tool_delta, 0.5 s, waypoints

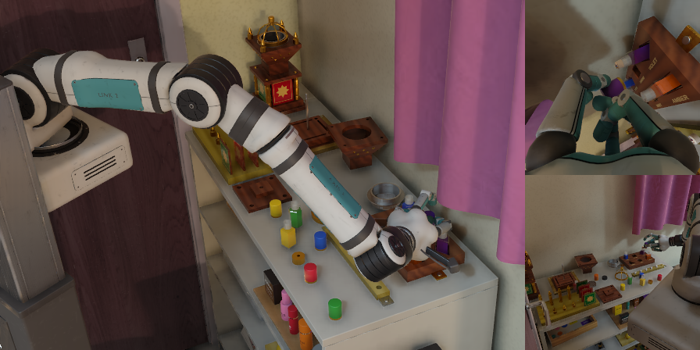R 247 1006 1306, 47 35 81, -88 29 38, 22, tips 0 -18 147, -21 7 88, -10 -14 112, -13 18 147, -39 -13 146. Base. Camera 1115, -4 55 83, 100 8 0

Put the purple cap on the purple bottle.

R499477520495503499485t500504497i501499506m498497493r503494497l500500500
